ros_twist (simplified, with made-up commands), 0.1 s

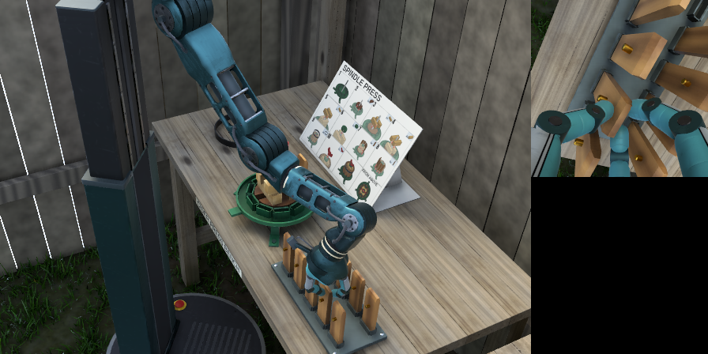R 454 -221 136, 4 24 -97, 81 56 17, 17, tips 0 -15 154, 15 9 154, -16 9 154. Base. Camera 506 -1269 1302, -15 76 -63, 98 19 1

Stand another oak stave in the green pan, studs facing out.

twist: {linear: {x: -0.001, y: -0.001, z: 0.013}, angular: {x: 0.00, y: 0.00, z: 0.00}}
gripper: {position: 0.002}
thumb: {thumb_x: 0.000, thumb_y: 0.012, thumb_z: -0.011}
index: {index_x: 0.000, index_y: 0.000, index_z: 0.000}
middle: {middle_x: 0.000, middle_y: 0.000, middle_z: 0.000}
cmd_vel: {linear: {x: 0.000, y: 0.000}, angular: {z: 0.00}}
